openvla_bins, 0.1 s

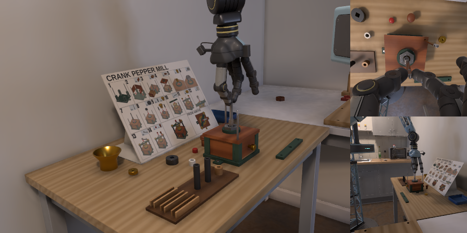R 165 -59 905, 11 93 35, 65 -34 68, 5, tips 0 -13 176, 30 95 176, 0 15 178, -30 95 177. Base. Camera 1212, -6 -96 -28

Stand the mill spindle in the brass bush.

125 122 126 128 128 128 8 128 127 128 128 128 128 128 129 128 128 128 128 128 128 128
